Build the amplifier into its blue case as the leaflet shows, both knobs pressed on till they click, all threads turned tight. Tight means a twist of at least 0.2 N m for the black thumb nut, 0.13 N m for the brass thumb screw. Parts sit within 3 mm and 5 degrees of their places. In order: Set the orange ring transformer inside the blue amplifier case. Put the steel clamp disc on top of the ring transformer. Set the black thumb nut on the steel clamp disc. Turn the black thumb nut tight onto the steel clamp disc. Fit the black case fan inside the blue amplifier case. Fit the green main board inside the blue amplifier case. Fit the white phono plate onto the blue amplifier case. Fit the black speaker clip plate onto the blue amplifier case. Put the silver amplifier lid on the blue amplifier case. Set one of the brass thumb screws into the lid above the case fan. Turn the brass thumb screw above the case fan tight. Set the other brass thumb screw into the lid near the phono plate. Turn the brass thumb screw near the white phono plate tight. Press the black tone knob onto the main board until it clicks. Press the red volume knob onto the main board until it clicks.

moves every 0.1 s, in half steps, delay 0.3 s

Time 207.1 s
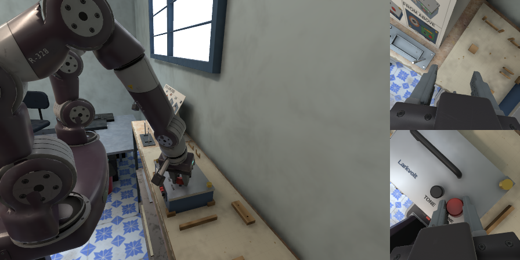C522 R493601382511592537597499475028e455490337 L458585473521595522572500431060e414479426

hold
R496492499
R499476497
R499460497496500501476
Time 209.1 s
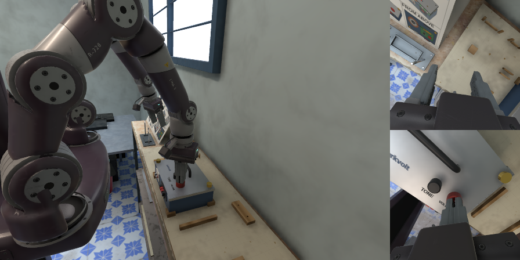C522 R493598381500600499597500475003e462485350 L459586473521595522572500431060e414479426

R499524497
R499528497
R499532497499500502500
R504500501500500500500
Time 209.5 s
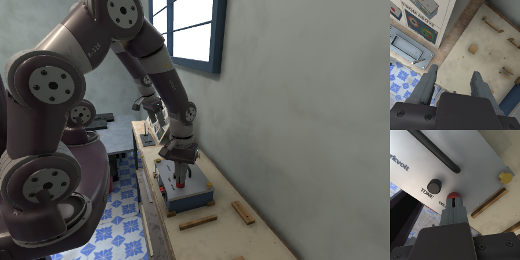C522 R493598381500600500597500475003e463486350 L459586473521595522572500431060e414479426

R501500498499500502500
hold
hold
hold
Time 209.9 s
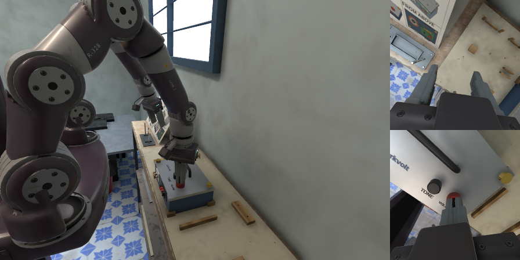C522 R494598381501600500597499475003e463486350 L459586473521595522572500431060e414479426

hold
R497500497
R495496496
R493488495500502500500
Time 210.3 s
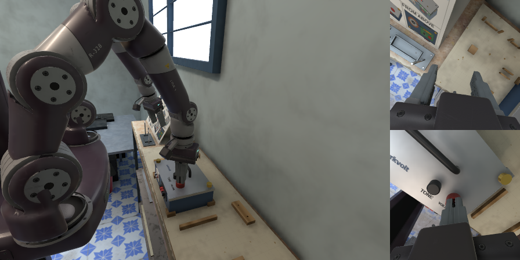C522 R493598381500600500597500475003e463486350 L459586473521595522572500431060e414479426

R496468494503506497500
R498450489506512494525
R501440473513526487500
R504440457519542481540
R506446447521550482528
